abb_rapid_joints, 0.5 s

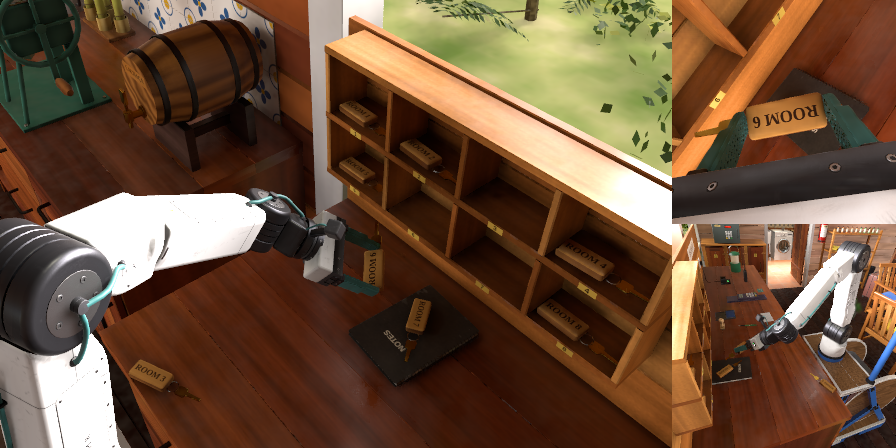R joints -24 5 121 -73 46 -55, 800 51 199, 68 -45 -57, -66 -71 -23, 79. Camera 271 -510 1008, 46 57 -68, 77 -63 -1
MoveAbsJ [-23.7,4.9,120.9,-73.3,46.0,-55.4], vmax, fine, tool0;
g_MoveTo 78.6;

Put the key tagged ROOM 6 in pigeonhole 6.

MoveAbsJ [-20.9,6.6,118.7,-87.2,39.7,-64.8], vmax, fine, tool0;
g_MoveTo 68.6;
